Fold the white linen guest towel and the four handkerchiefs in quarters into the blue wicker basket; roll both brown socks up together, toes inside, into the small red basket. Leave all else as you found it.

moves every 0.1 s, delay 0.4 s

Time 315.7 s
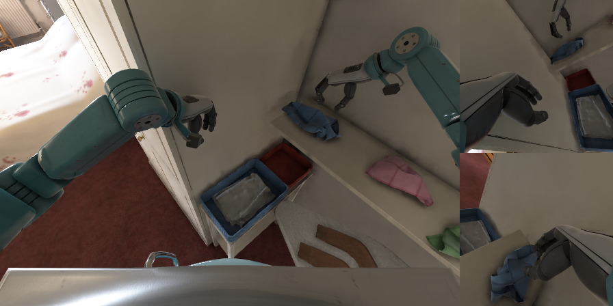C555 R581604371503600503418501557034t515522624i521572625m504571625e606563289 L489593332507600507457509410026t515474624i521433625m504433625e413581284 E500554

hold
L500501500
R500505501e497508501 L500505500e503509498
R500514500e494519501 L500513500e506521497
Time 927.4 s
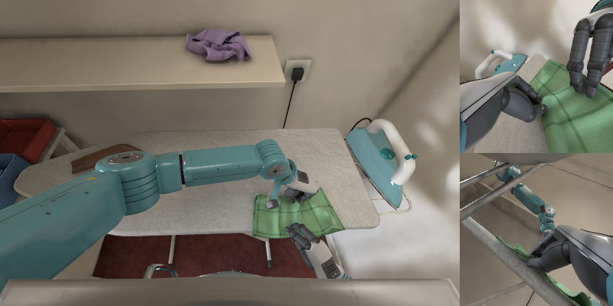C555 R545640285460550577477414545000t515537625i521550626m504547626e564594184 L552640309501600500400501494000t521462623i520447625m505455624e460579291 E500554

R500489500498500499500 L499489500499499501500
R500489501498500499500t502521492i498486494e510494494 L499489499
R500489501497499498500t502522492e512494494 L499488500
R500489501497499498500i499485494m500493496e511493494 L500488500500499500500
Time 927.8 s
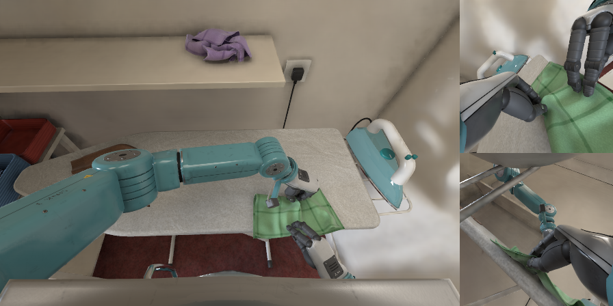C555 R545636285461552575475415546000t515537625i521550626m504547626e565592182 L552637309500600500400500493000t521462623i519447625m506455624e459578292 E500554

R500488501497500499500t503523492e510493494 L499488500
R500488501497500499500t503524491i503484493m501493496e511493494 L499488499500499500500
R500488501497499498500e512494495 L499489499500498500500
R500488501497499498500t504525490i502483493e514493496 L499489500
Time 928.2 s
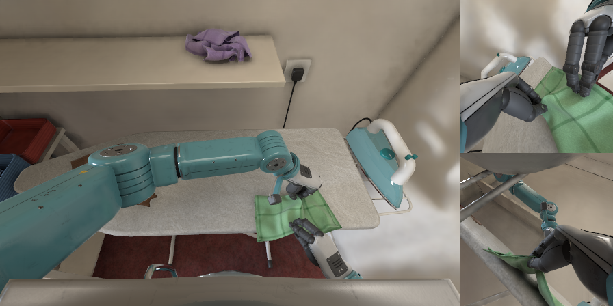C555 R545631286461557573473417550000t514537625i517551625m504547626e569590179 L551632308499600500400499493000t521462623i519447625m506455624e458576293 E500554

R500488501497500498500t504525490 L498489501500499500500
R499488501497500499500t503526489i501482492m501492495 L498489500500499500500
R499489501497500499500 L499491500500499500500e497492506
R500492501t502527489m501491495 L499492500e498489507
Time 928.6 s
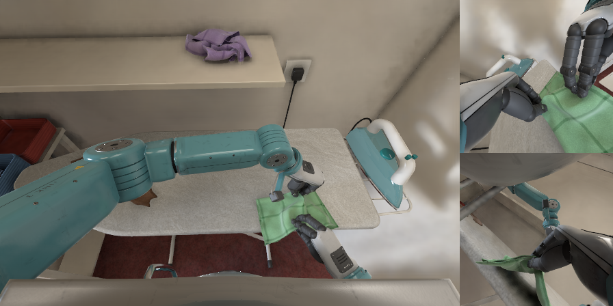C555 R545626286462561570471421553000t514538625i517551626m504547626e574587177 L551627308500600500400500490000t521462623i519447625m506455624e457574294 E500554

R500494500499500499500t503527489i498482492 L499494500500499500500e499490506
R500496500i499481491 Le499494503
Rt503528488
Rt502529487i497481491
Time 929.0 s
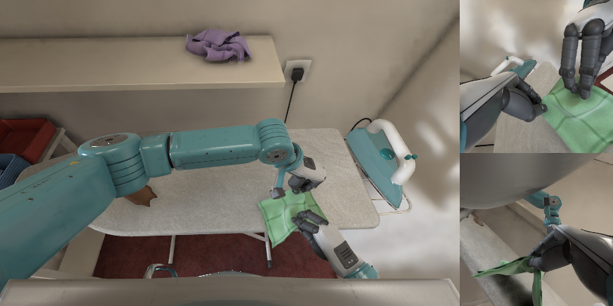C555 R545622286463565567469424557000t515538625i522550626m504547626e581584176 L550623308500600500401500489000t521462623i519447625m506455624e456572296 E500554

Rm498490494
Rt503530487i497480491 L500500500
hold
Rt503531486i497480490
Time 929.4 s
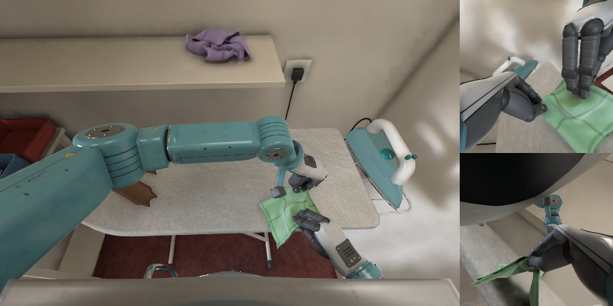C555 R545620286464566566468425558000t516538625i522550626m507548626e583583176 L550621308500600500401500488000t521462623i519447625m506455624e455569298 E500554

Ri497480490
Rt503532485
Rt503532485i497478490
Ri497478489
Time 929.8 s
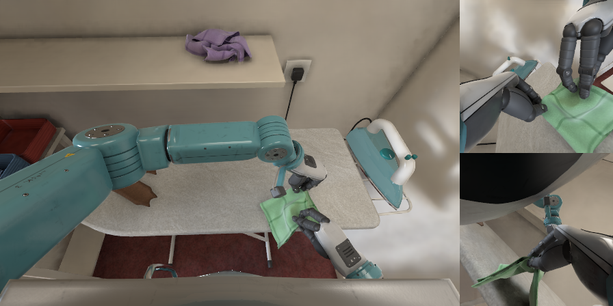C555 R545620286464566566468425558000t515538625i522550625m502546625e583583176 L550621308500600500401500488000t521462623i519447625m506455624e455569298 E500554

Rt504533484m503491494
Rt504534484i497478489
Rt504534483
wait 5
R500496500e484500497 L500496500e501503496
R500488500e463496495 L500488500e502503490
R500480500e458490497 L500480499e503498487
R500477499e466486499 L500476500e504493487
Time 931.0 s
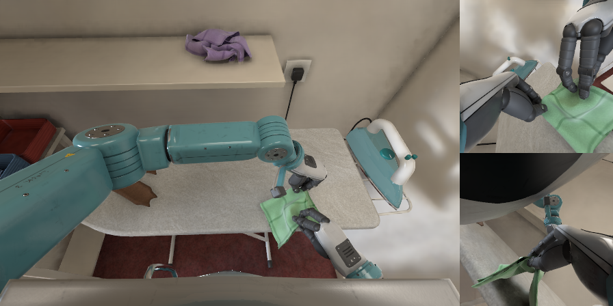C555 R545620286464566566468425558000t515539625i522550626m503546625e583583176 L550621308500600500401500488000t521462623i519447625m506455624e455569298 E500554

R500478500e476485501 L501478500e504492488
R500483501e482485502 L501483500e505493487
R500490500e486490503 L500491500e504499488
Re492497502 L499498500e503503492
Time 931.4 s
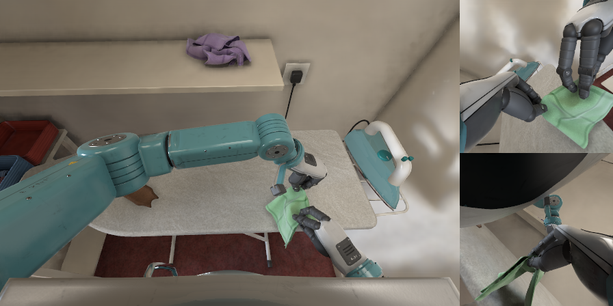C555 R545619287464566566468425558000t515539625i522550626m503546625e571584175 L550620309500600500401500488000t521462623i519447625m506455624e455572295 E500554

hold
R500500501
hold
hold
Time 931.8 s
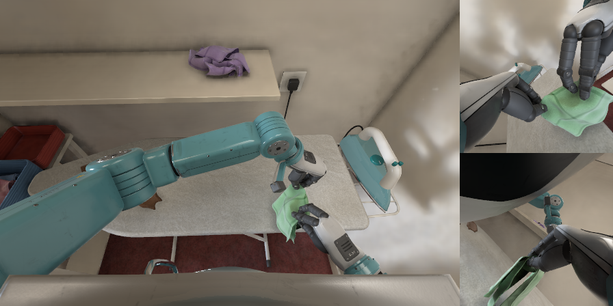C555 R545620289464566566468425558000t515539625i522550626m503546625e562587177 L550621311500600500401500488000t521462623i519447625m506455624e457579291 E500554

hold
R498499502499498499500 L497499503500498500500
R496498505498496498500e523504504 L493497506500496500500e492496505
R493497509496494498500e541506508 L488496509500494500500e486492509
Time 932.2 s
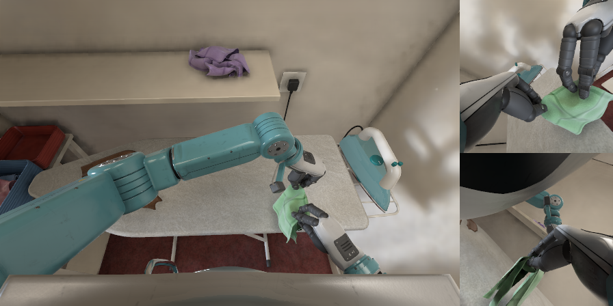C555 R545620289464566566468425558000t515539625i522550626m503546625e561588177 L550621311500600500401500488000t521462623i519447625m506455624e457580291 E500554

R491496511495492497500e549507515 L484495511500492500500e483494507
R488495513495491496500e545510523 L480494513500490500500
R486494514494490495500e536513529 L477494514500489500500
R484493514494489495500e520517531 L476494514500488500500
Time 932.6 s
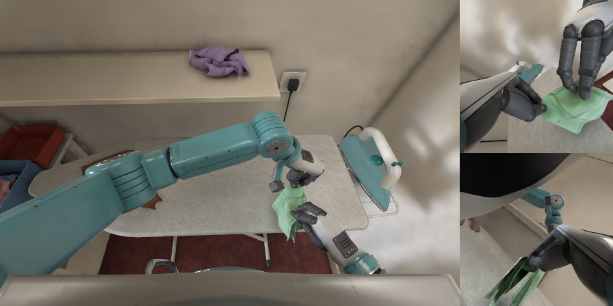C555 R544620290463567564466426558000t515539625i522550626m503546625e566589178 L549620312500600500401500485000t521462623i519447625m506455624e456580292 E500554

R484494514493489495500e506519532 L476494513500488500500
R484495512493489495500m503490494 L475495510500489500500
R483495511494490495500 L475495508500489500500
R482496510495491495500 L475496507500490501500
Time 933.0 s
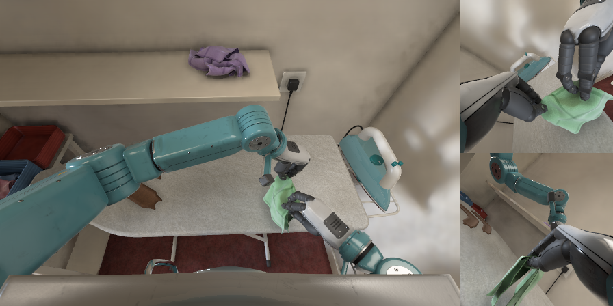C555 R539618295460575553453433558000t515539625i522550626m503546625e585593187 L540618317500600500404500471000t521462623i519447625m506455624e448578294 E500554

R481495509496492496500 L474496507500491501500
R480495508496492496500 L473495506500492500500e480504494
R478495508497492495500 L472496506500492500500e480505493
R477495508497492495500 L472496505500492500500
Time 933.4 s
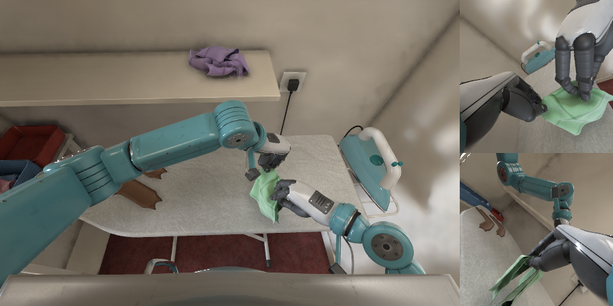C555 R532616300458582539439443556000t515539625i522550626m503546625e586601202 L530616322500600500411500455000t521462623i519447625m506455624e439579293 E500554

R477495507497492496500 L472496505499493500500
R478495506497492496500 L473497504499493500500
R477496505497492495500 L473497503500492501500
R477496504497492496500 L472498501500492501500
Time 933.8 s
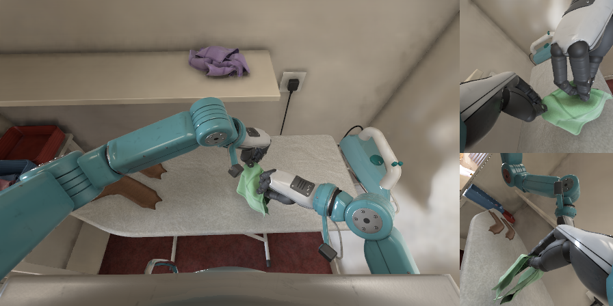C555 R523614303460587529429451551000t515539625i522550626m503546625e584606216 L518614325500600500417500444000t521462623i519447625m506455624e430581290 E500554

R477497503497493496500e498499531 L472498501500492500500
R477498501498493496500e498498529 L473498500500492500500
R478498501499494497500e497497526 L473498499500492500500
R477498501499494497500e497496527 L472498499500492501500
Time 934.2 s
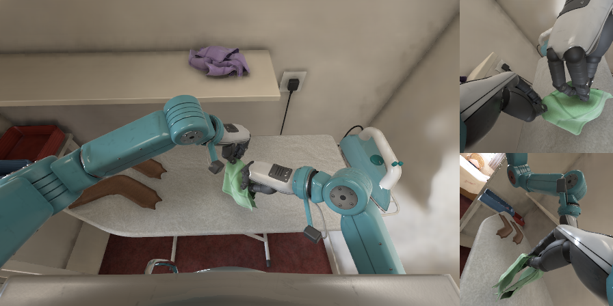C555 R513612306464591521420458544000t515539625i522550626m503546625e580609230 L506612326500600500424500435000t521462623i519447625m506455624e420580287 E500554

R477498501499494497500e494496526 L472499499500492501500
R477499501499494497500e493495525 L472499498500492500500
R478498501498494497500e495493527 L473499497500492500500
R480498500499494498500e497492527 L475499496499493500500
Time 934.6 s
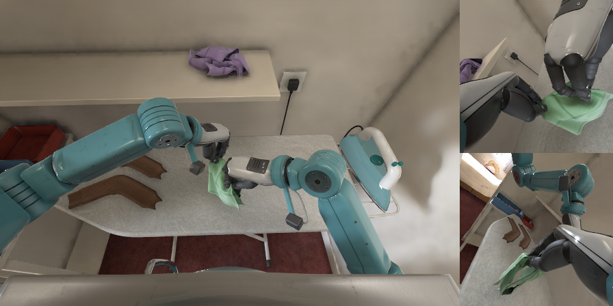C555 R505612306467593515414464537000t515539625i522550626m503546625e578609243 L495611326500600500432500427000t521462623i519447625m506455624e411580283 E500554

R482499500499495498500e499492524 L479499496499494500500
R487500500499497498500e500493519 L484500497500495500500
R491499500499498499500e500494513 L489500498500496501500
R496500500500498500500 L494500499
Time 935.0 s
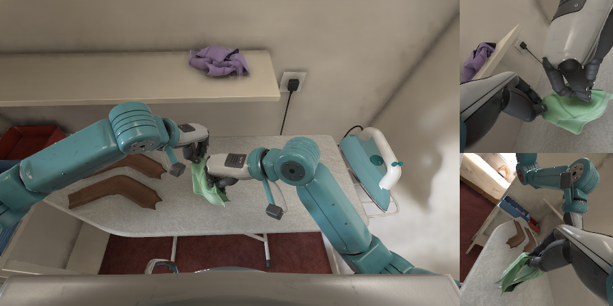C555 R493611307471595509409470529000t515539625i522550626m503547625e575606254 L482611325500600500442500418000t521462623i519447625m506455624e402579277 E500554

R499500501
hold
hold
hold
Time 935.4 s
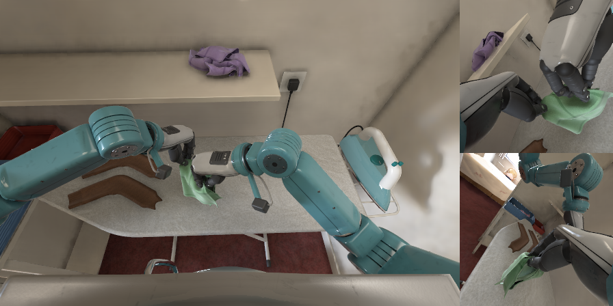C555 R487611307473596507407473524000t515539625i522550626m503547625e575603263 L474610324500600500449500414000t521462623i519447625m506455624e397577273 E500554

hold
hold
hold
hold
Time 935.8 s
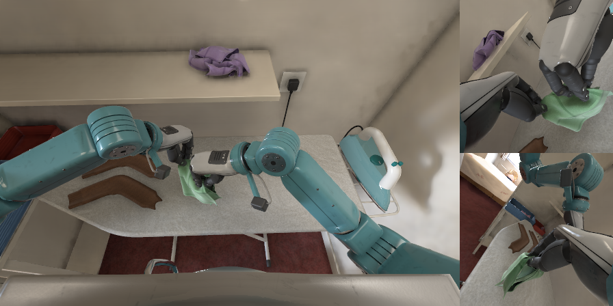C555 R487611307473596507407472523000t515539625i522550626m503547625e575603263 L474611324499600500449499414000t521462623i519447625m506455624e397577273 E500554

hold
hold
hold
hold
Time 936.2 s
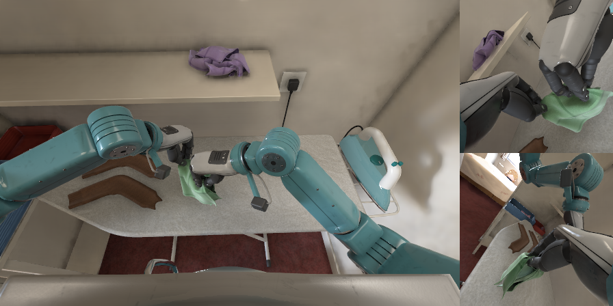C555 R487611307473596507407472523000t515539625i522550626m503547625e575603263 L474611324499600500449499414000t521462623i519447625m506455624e397577273 E500554

hold
hold
hold
hold
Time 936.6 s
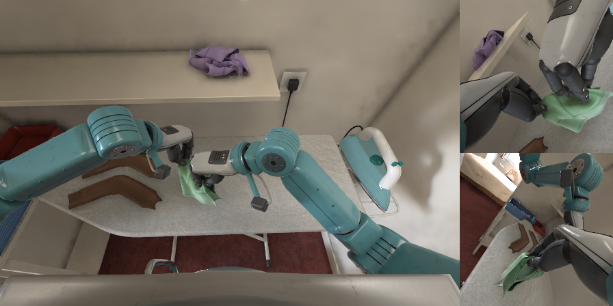C555 R487611307473596507407472523000t515539625i522550626m503547625e575603263 L474611324499600500449499414000t521462623i519447625m506455624e397577273 E500554

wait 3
B499505504
B498515513
R498500499 B497529525
L496500499500500499500 B495541536
B492550544
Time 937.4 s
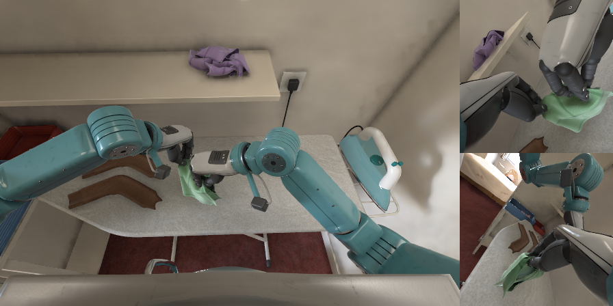C555 R487611307473596507407472523000t515539625i522550626m503547625e575603263 L474611324499600500449499414000t521462623i519447625m506455624e397577273 E500554

B491556549
L500500499 B491559551
B491558551
B491554547
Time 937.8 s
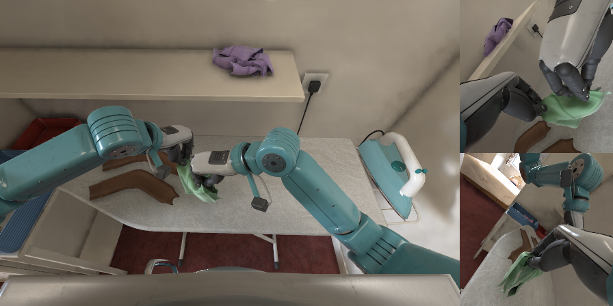C555 R487611307473596507407472523000t515539625i522550626m503547625e571603264 L473610324499600500449499414000t521462623i519447625m506455624e392577271 E500554

B493546541
B495536533
B497525523
B498512511
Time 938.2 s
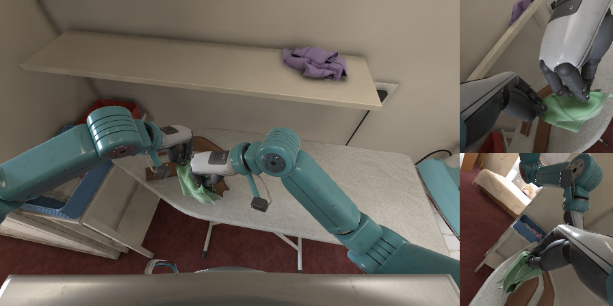C555 R487611307473596507407472523000t515539625i522550626m503547625e571603264 L474611324500600500449499414000t521462623i519447625m506455624e392577270 E500554

B502505506
B508510512
B515521524
B521532536
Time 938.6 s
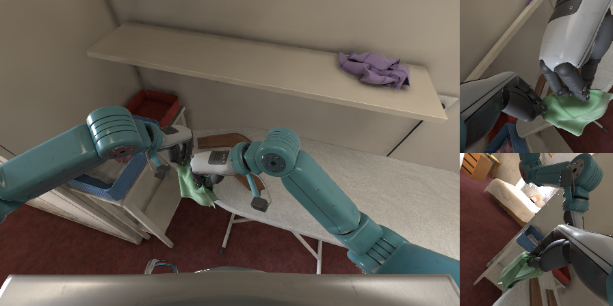C555 R487611307473596507407473523000t514539625i522550626m503547625e576603263 L474611324500600500449500414000t521462623i519447625m506455624e397577273 E500554

B526541546
B530547553
B532551557
B533552559
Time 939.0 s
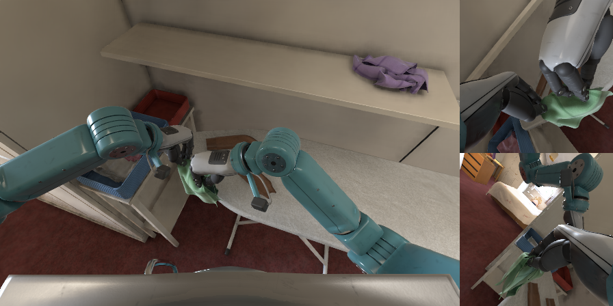C555 R487611307473596507407472523000t514539625i522550626m503547625e571603266 L473610324499600500449499414000t521462623i519447625m506455624e392577273 E500554

B532552559
B530549556
Rt505533484 B528544551
B524537543
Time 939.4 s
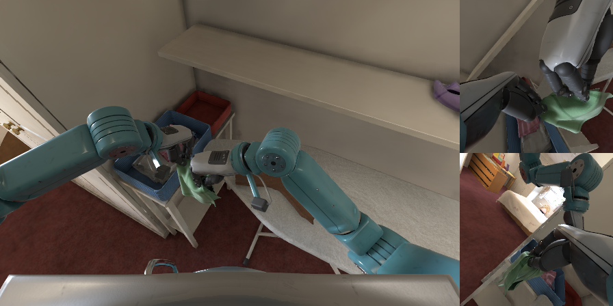C555 R487611307473596507407472523000t514539625i522550626m503547625e571603267 L474610324500600500449499414000t521462623i519447625m506455624e392577272 E500554

B519528533
B512519522
B506509511
hold
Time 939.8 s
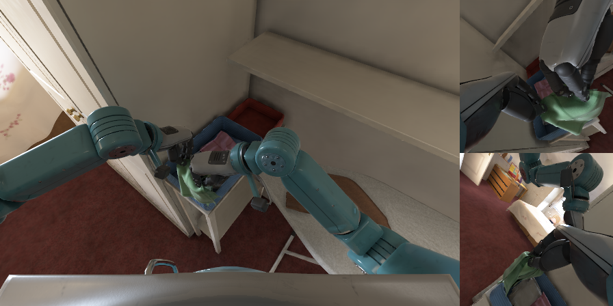C555 R487611307473596507407473523000t514539625i522550626m503547625e575603263 L474611324500600499449500414000t521462623i519447625m506455624e397577273 E500554

hold
hold
hold
hold
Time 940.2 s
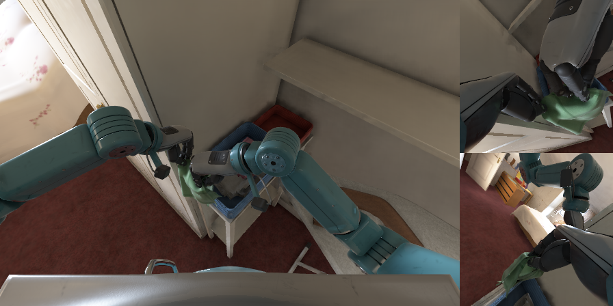C555 R487611307473596506407473523000t514539625i522550626m503547625e576603263 L474611324500600499449500414000t521462623i519447625m506455624e397577273 E500554

hold
hold
hold
hold
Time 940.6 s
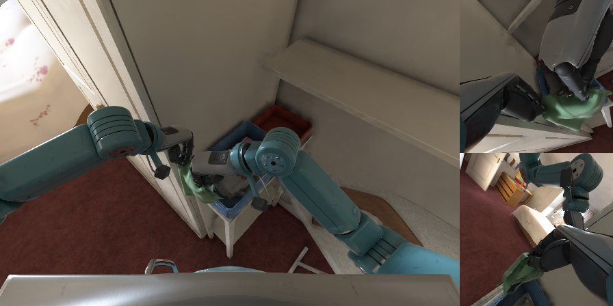C555 R487611307473596507407472523000t514539625i522550626m503547625e575603263 L474611324500600500449499414000t521462623i519447625m506455624e396577273 E500554

hold
hold
hold
hold
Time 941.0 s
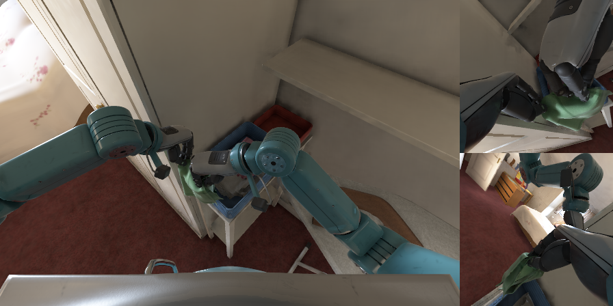C555 R487611307473596507407472523000t514539625i522550626m503547625e575603263 L474611324500600500449499414000t521462623i519447625m506455624e396577273 E500554

hold
hold
hold
hold
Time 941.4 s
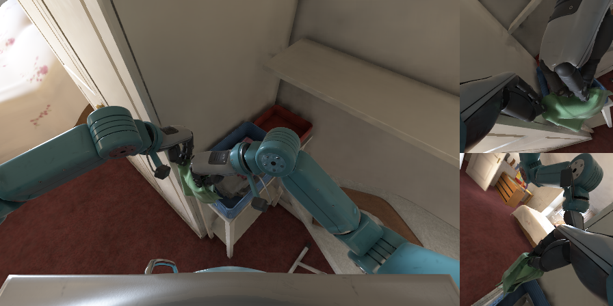C555 R487611307473596507407472523000t514539625i522550626m503547625e575603263 L474611324500600500449499414000t521462623i519447625m506455624e396577273 E500554

hold
hold
hold
hold
